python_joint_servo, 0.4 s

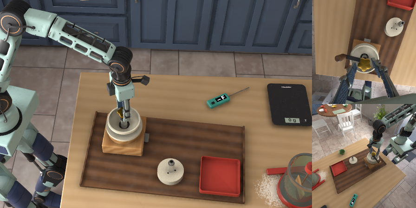R joints -49 21 -46 97 17 69 142, 487 105 1118, 0 1 -100, 60 -80 -1, 55. Torso joints 394. Camera 828 -855 2551, -13 57 -81, 97 25 2
arm.servo_j([-0.854, 0.373, -0.802, 1.693, 0.293, 1.198, 2.481])
arm.gripper.move(0.055)
torso.move(0.394)

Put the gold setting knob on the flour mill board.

arm.servo_j([-0.866, 0.377, -0.819, 1.693, 0.302, 1.200, 2.575])
arm.gripper.move(0.033)
